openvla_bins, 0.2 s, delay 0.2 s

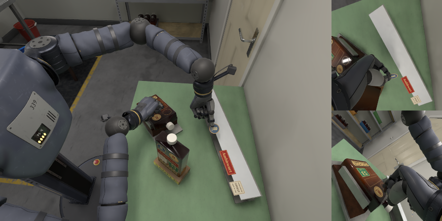R -38 5 732, 49 28 83, 28 -95 15, 0, tips 21 44 81, 17 47 124, 6 44 75, -10 40 66, -22 39 60. L 172 49 666, 30 95 11, 13 8 -99, 0, tips 15 -42 124, 17 -53 125, 6 -45 63, -10 -42 56, -22 -41 51. Camera 726, -3 -60 -80

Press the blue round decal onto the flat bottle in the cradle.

128 128 128 128 128 128 0 128 128 128 128 128 128 128 128 128 128 128 128 128 128 128 109 118 136 128 151 147 0 128 128 128 128 128 128 128 128 128 128 128 128 128 128 128
